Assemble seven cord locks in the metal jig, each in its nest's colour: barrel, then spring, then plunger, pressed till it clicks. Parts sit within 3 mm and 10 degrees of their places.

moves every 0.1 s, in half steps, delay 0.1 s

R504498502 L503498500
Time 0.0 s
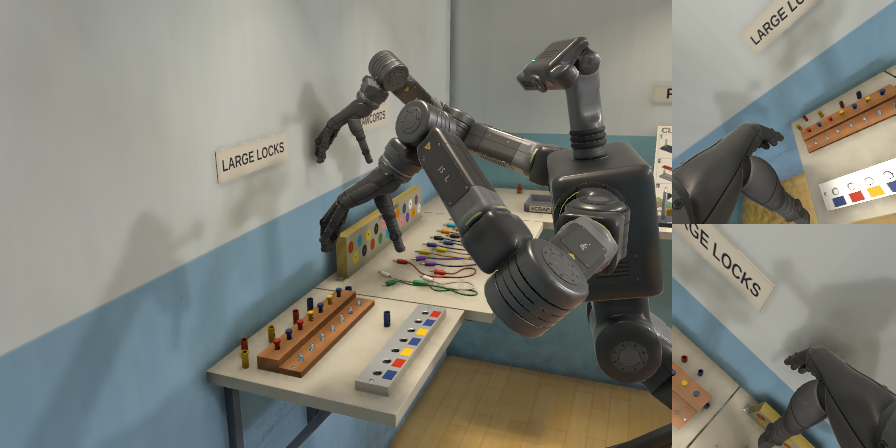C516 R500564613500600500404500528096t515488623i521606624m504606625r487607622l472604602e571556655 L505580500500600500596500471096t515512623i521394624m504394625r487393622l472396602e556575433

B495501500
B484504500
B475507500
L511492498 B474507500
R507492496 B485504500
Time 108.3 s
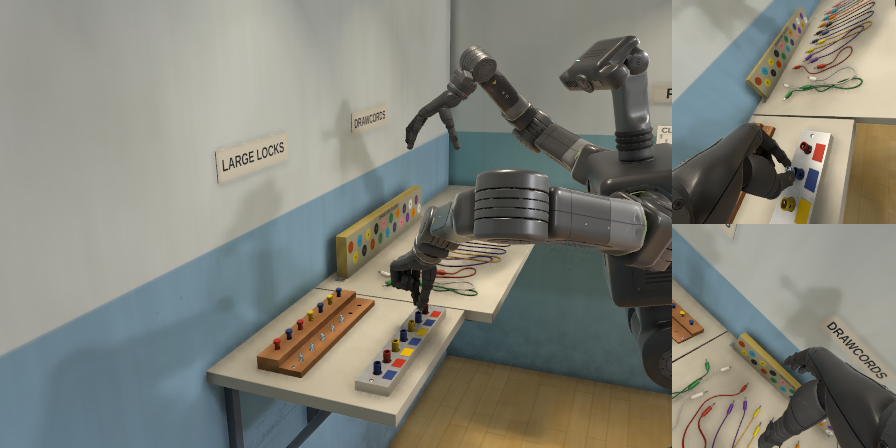C516 R557564646500600500404500529096t515488623i521606624m504606625r487607622l472604602e631562677 L535629551498600505536505407000t515464624i516445626m506457571r490460564l478460557e553554453

hold
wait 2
L501500499496500501500
L503504500493500501500
L501506501
L501506499
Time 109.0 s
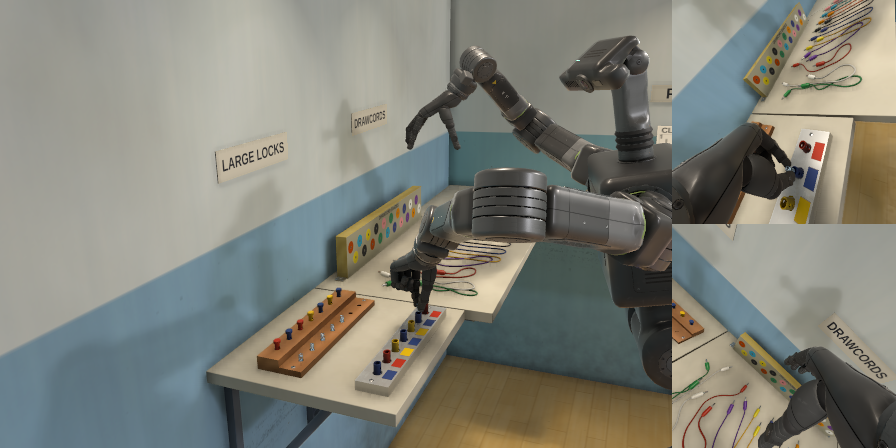C516 R557564646500600500404500529096t515488623i521606624m504606625r487607622l472604602e631562677 L535630551498600502536503407000t515464624i516445626m506457571r490460564l478460557e552554454

L500506497
L501506499
L501506499
L501504499
hold
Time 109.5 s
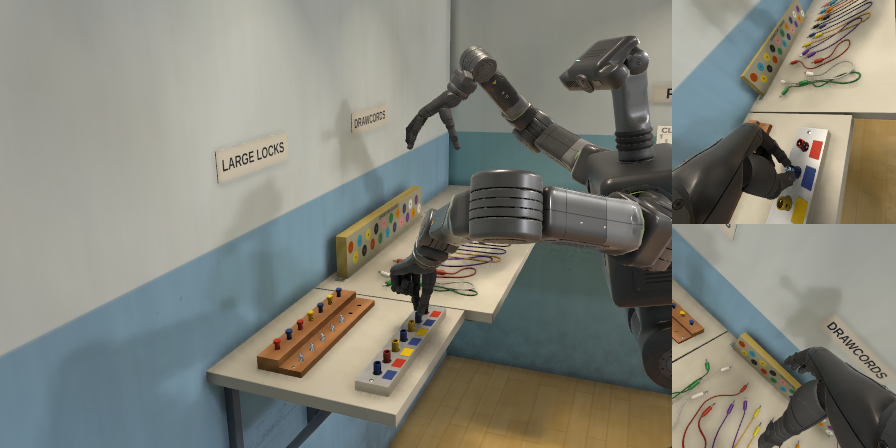C516 R557564646500600500404500529096t515488623i521606624m504606625r487607622l472604602e631562677 L535632551498600501536502407000t515464624i516445626m506457571r490460564l478460557e552555455

hold
L501498499t501497500i500502500
L501496499t500499500i500501500
Lt500501500i500499500
Lt500502500
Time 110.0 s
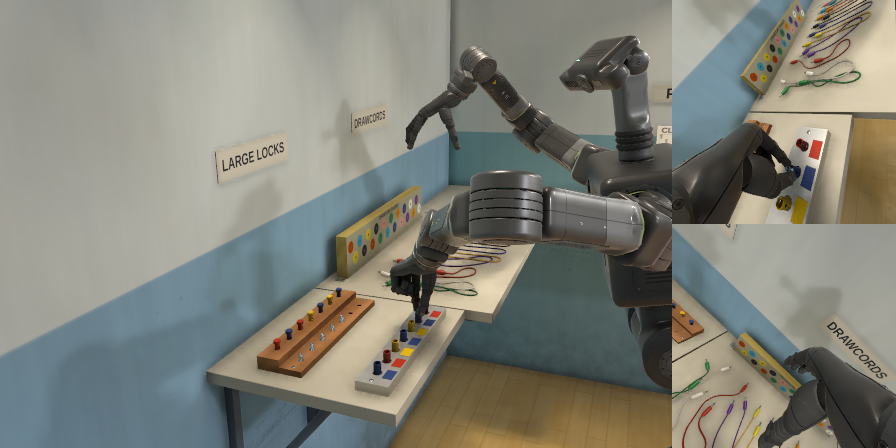C516 R557564646500600500404500529096t515488623i521606624m504606625r487607622l472604602e632562677 L535632551498600501536502407000t515465625i516444626m506457571r490460564l478460557e552555455

Lt500502500i500498500
Lt500503500i500497500
L501490499t500503500i499496500
L501484499t500501500
L497482500i499497500m500500501r500500501l500500501
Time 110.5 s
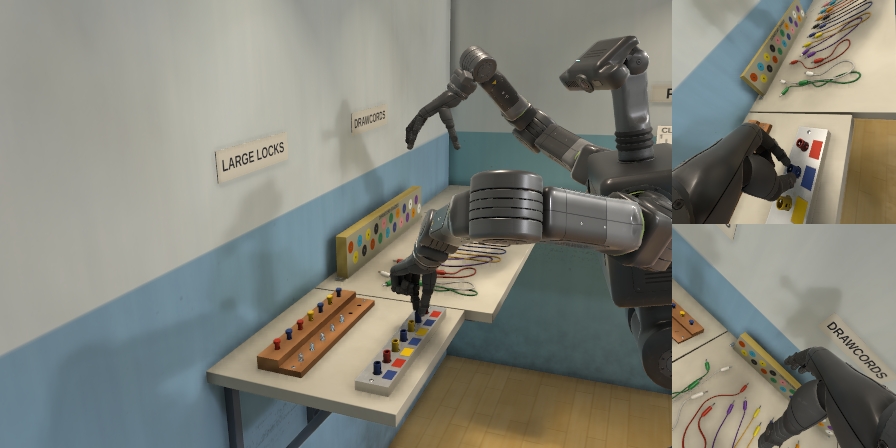C516 R557564646500600500404500529096t515488623i521606624m504606625r487607622l472604602e631562677 L535631551498600501536502407004t515468625i516442626m506457571r490460564l478460557e552555455

L487486501m500500502r500500502
L462490506
L433496510m500500502l500500501
L410498515499500499500e479512533
L396498517e474520543
